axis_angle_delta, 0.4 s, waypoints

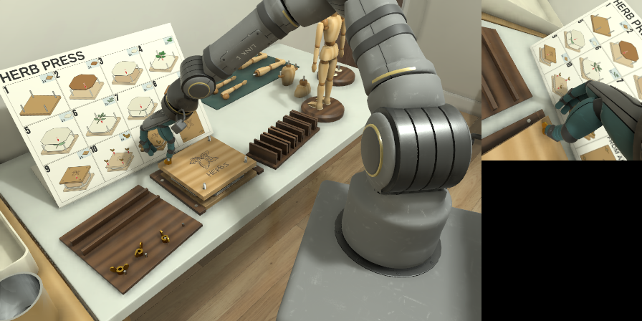R 539 -143 78, 0 0 -100, 100 2 0, 30, tips 13 17 104, 18 60 105, 4 61 105. Base. Camera 112 434 586, 30 -73 -61, -93 -36 -2

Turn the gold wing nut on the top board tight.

position: -1.3 -0.6 0.6; gripper: 2.9; thumb: -0.1 0.1 0.0; index: 0.0 0.0 0.0; middle: 0.0 0.0 0.0
base: 0.0 0.0 0.0
